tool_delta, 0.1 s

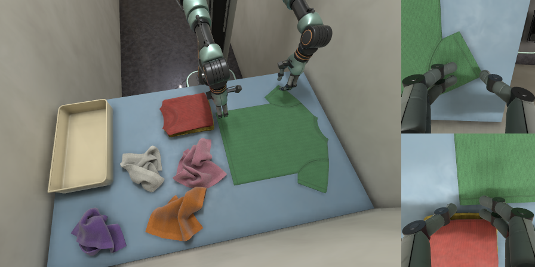R 84 690 418, 15 99 4, 19 1 -98, 35, tips 0 -27 146, 12 25 146, -12 25 146. L 367 690 552, -10 99 -2, -18 0 98, 34, tips 0 26 145, 12 -25 146, -12 -25 146. Base. Camera 760, 0 92 40, 100 0 0

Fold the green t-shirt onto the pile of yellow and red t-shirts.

R501501515500501500501t500500500i500500500m500500500 L500500515500500500501t500500500i500500500m500500500 B500500500
